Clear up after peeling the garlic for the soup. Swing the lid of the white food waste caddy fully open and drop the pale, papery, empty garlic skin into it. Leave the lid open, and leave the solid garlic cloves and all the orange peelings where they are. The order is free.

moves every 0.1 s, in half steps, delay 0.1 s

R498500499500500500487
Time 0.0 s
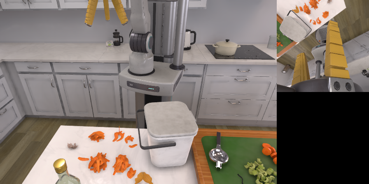C531 R473528420500600500408500540101e498479481

R509508496
R525518492
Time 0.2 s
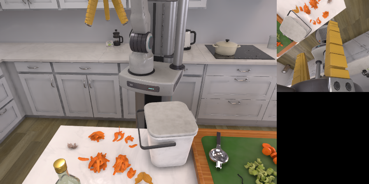C531 R474528420500600500408500540101e499479481

R546530484
R566544479
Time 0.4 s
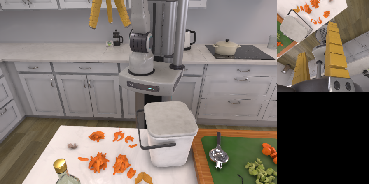C531 R479532419500600500408500540091e500479481

R579552476
R584554475
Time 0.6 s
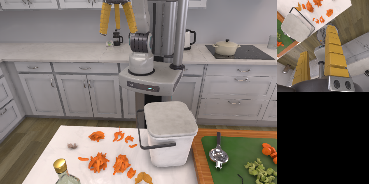C531 R488537416500600500408500540088e501479481

R584556474
R584556474
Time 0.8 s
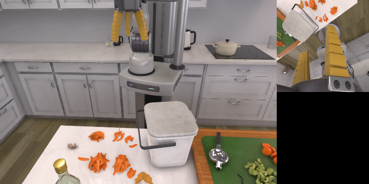C531 R497543414500600500408500540088e502479479

R584556474
R584556474500502500500
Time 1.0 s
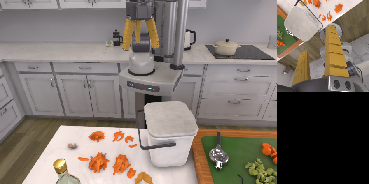C531 R504548411500600500408500540088e503479478

R583556471500504500500
R582556473498506499500
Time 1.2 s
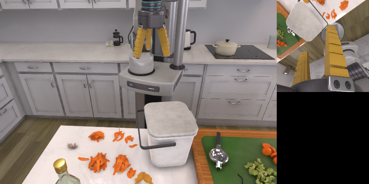C531 R515555408500600501409499541088e506481472

R584556474498508499500
R584554474498508499500
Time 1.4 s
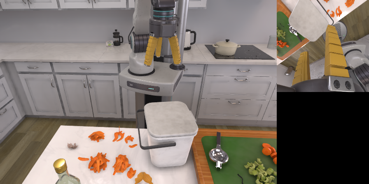C531 R525561405500600500410500543088e509482467

R585556472498510499500
R585556472498512499500
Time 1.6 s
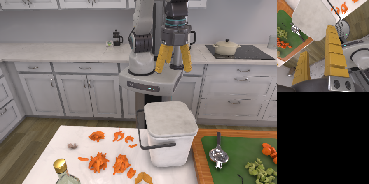C531 R534567402500600500411500546088e513484462

R585556472500512500500
R584554474500514500500
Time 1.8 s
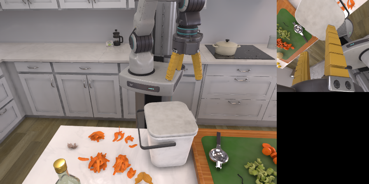C531 R541572400500600500413500549088e516486459

R584556474498514499500
R582556473498516499500
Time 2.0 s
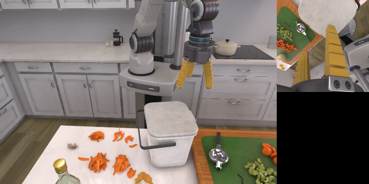C531 R553579397499600501416499555088e524492451

R580558472498518499500
R578560474498520499500
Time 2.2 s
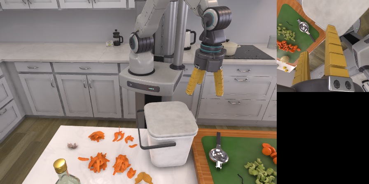C531 R561585394499600501420499560088e530497446

R565566476498522499500
R545574481498524499500
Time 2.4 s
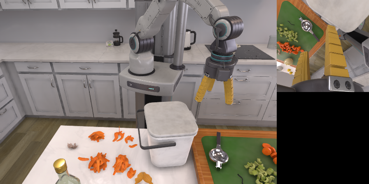C531 R569592392499600501425499567088e536503441

R518578486498526499500
R496578493498526499500
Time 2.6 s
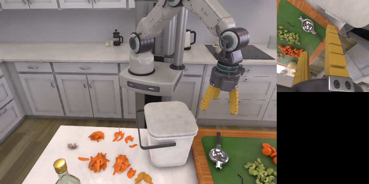C531 R572599390499600501430499572088e538506440

R485568496498522499500
R482556499498518499500
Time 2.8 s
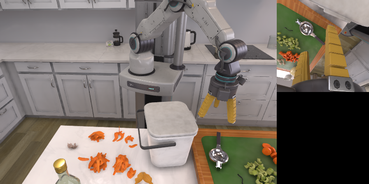C531 R571607390499600501437499578088e540509437

R487536501498512499500
R494516500
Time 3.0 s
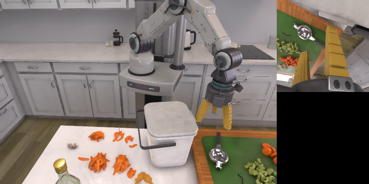C531 R569613390500600500442500582088e540512435

hold
R498498499500500500500
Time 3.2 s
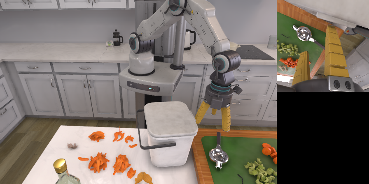C531 R569614390500600500443500582088e540512434

hold
hold
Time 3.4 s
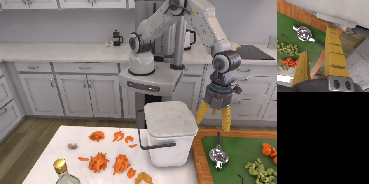C531 R569613390500600500443500582088e540512434

R492500500
R486498498
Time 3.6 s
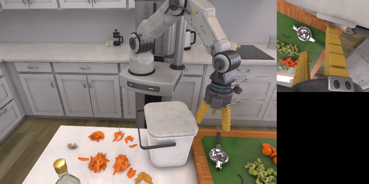C531 R569614390500600500443500582088e540512434

R482498497
R482496497
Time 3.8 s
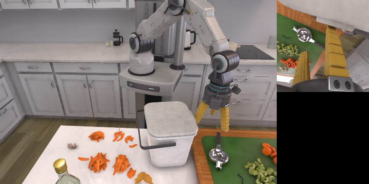C531 R568613389500600500443500582088e539512434

R484482498
R488460499
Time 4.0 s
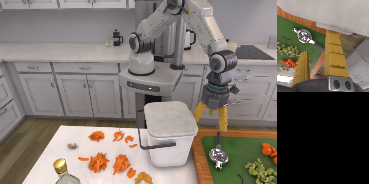C531 R566612389500600500443500582088e538511434

R487442501
R485432500
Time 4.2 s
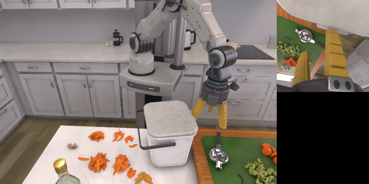C531 R565606389500600500443500582088e536508436

R480426499
R473424499
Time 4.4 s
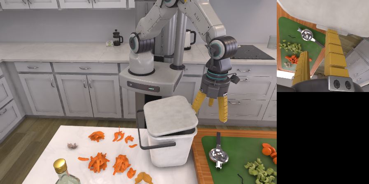C531 R563598389500600500443500582088e533504439

R463426498
R455430496
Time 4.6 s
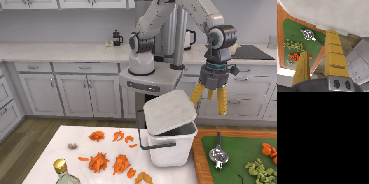C531 R561592389500600500443500582088e532502440

R449434496
R445438495
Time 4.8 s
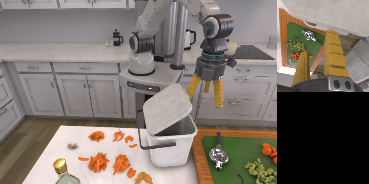C531 R554583388500600500443500582088e526497444

R439444496
R433452496
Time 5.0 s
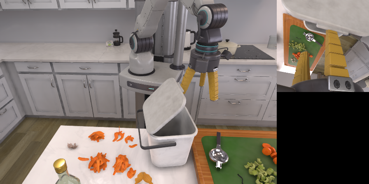C531 R548577388500600500443500582088e523494446

R429460495
R429468495
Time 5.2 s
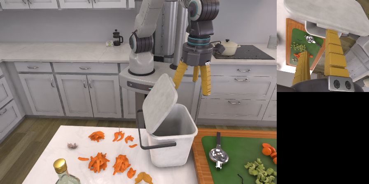C531 R541572387500600500443500582088e519492447

R433476494
R441484496
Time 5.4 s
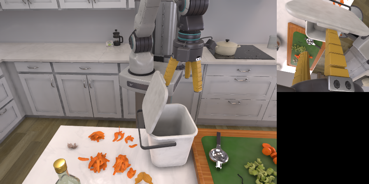C531 R535570386500600500443500582088e517492448

R449490496
R455494498
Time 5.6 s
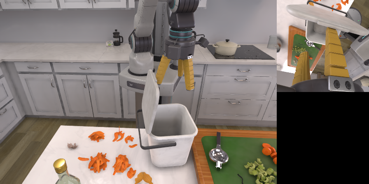C531 R528568386500600500443500582088e513491449

R459496499
R461498498
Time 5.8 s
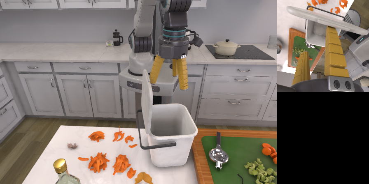C531 R524568386500600500443500582088e511490449

R462500496
R461502498
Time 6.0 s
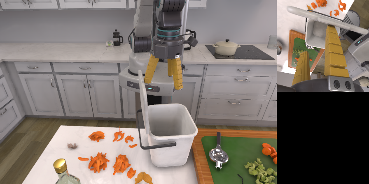C531 R520568385500600500443500582088e510490449

R471502498
R485500500
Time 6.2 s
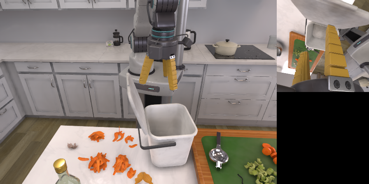C531 R516568385500600500443500582088e508490449

hold
hold
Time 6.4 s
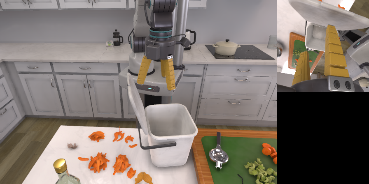C531 R516568385500600500443500582088e508490449

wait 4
R487480501500502500477
R474458503500506500500
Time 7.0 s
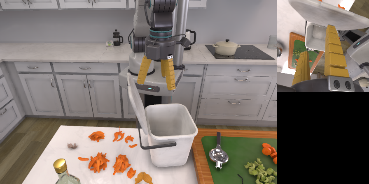C531 R516568385500600500443500582088e508490449

R459438505500510500500
R446428506500514500500
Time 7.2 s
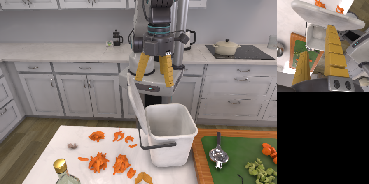C531 R513562385500600500446500584087e506489451

R426438506500518500500
R408458510500522500500
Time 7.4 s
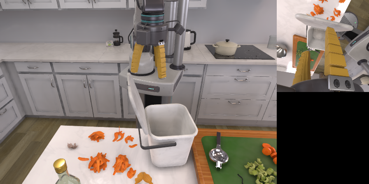C531 R508556386500600500449500586077e505488452

R397482511502526501500
R397504511502528501500
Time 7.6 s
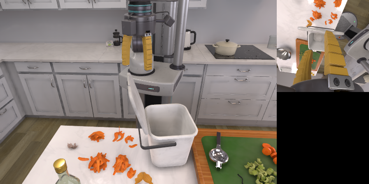C531 R496551387500600500458500591066e499487453

R400530510500526500500
R406548509500524500500
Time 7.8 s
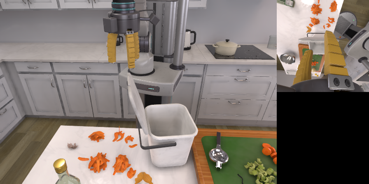C531 R488551388500600500466500594066e497488453

R416564510500520500500
R427574509500518500500
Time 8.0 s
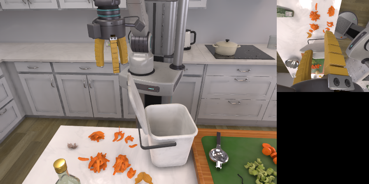C531 R476558389500600500476500597066e492489452

R433582508500516500500
R436584507500516500500
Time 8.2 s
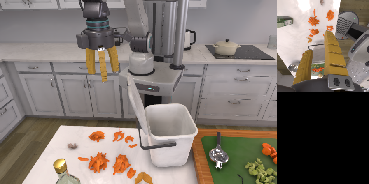C531 R468566390500600501483499598066e488491450

R436586505498514499500
R438586506498514499500
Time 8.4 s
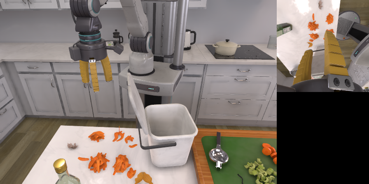C531 R463573390500600501487499599066e486492449

R438584508500514500500
R438584508500514500500
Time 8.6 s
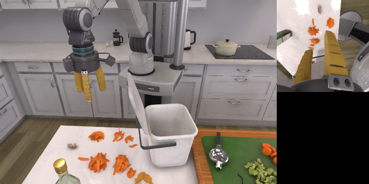C531 R455585391500600501493499600066e479497444

R438584508498514501500
R438584508498514501500
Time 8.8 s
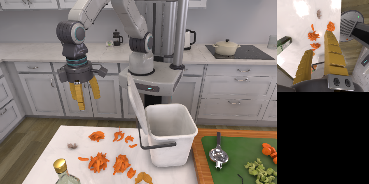C531 R448594392500600501499499600066e474501441

R438584508500514500500
R438584506500512500500
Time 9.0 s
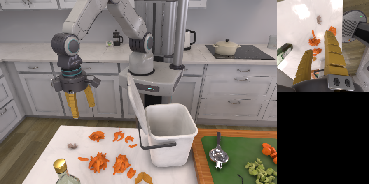C531 R441603393500600501504499600066e469507438

R440584506498512501500
R445584505498510501500
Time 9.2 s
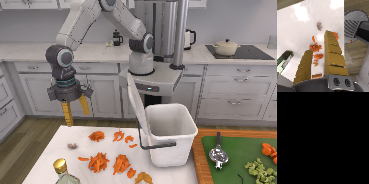C531 R435612393500600501508499600066e463513436

R455582504500508500500
R467578499500506500500
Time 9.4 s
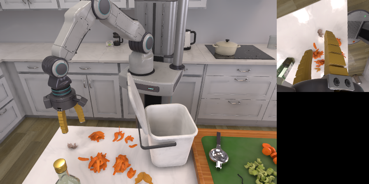C531 R429622394500600500512500599066e459520433

R484568498
R497552497
